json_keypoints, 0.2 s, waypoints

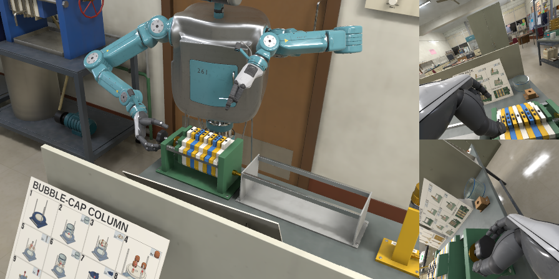R 484 -97 103, 24 97 0, 69 -17 -70, 60, tips 15 9 125, 21 84 125, 4 84 125. L 504 154 289, 17 -37 -91, -98 -4 -17, 42, tips 15 -8 124, 15 -85 126, 6 -43 74. Base. Camera 1773 428 961, -82 -22 -53, -27 96 2
{"right": {"points": [455.1, -213.6, 103.3, 456.7, -90.2, 131.3, 512.2, -104.2, 75.0], "thumb": [15.1, 8.9, 124.7], "index": [21.0, 84.1, 125.4], "middle": [4.0, 84.2, 125.4]}, "left": {"points": [483.2, 199.0, 398.3, 473.8, 153.0, 283.7, 534.6, 155.4, 294.3], "thumb": [15.4, -7.6, 124.3], "index": [15.2, -85.3, 125.6], "middle": [6.0, -43.4, 74.2]}, "base": [0.0, 0.0, 0.000]}

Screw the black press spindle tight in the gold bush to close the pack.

{"right": {"points": [455.0, -213.4, 103.4, 449.0, -87.8, 118.0, 521.9, -106.8, 89.9], "thumb": [14.9, 9.0, 124.7], "index": [20.6, 84.8, 125.4], "middle": [4.0, 84.4, 125.5]}, "left": {"points": [483.4, 199.2, 397.7, 474.1, 153.3, 283.0, 534.7, 155.8, 293.7], "thumb": [15.6, -7.1, 124.3], "index": [15.2, -86.3, 125.6], "middle": [6.2, -43.5, 72.4]}, "base": [0.0, 0.7, 0.000]}
